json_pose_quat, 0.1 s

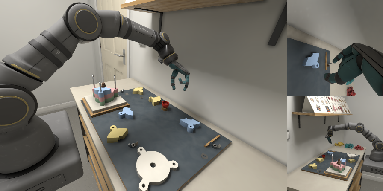R 611 -42 193, -23 -25 -94, 73 -68 0, 20, tips 13 16 104, 12 62 106, 5 36 62. Base. Camera 169 -379 409, 53 72 -45, 82 -57 5
{"arm": {"position": [0.611, -0.042, 0.193], "rotation": [0.071, 0.902, 0.395, -0.158], "gripper": 0.020, "thumb": [0.013, 0.016, 0.104], "index": [0.012, 0.062, 0.106], "middle": [0.005, 0.036, 0.062]}, "base": [0.000, 0.000, 0.000]}

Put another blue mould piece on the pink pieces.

{"arm": {"position": [0.623, -0.089, 0.138], "rotation": [0.069, 0.909, 0.376, -0.166], "middle": [0.005, 0.037, 0.062]}}
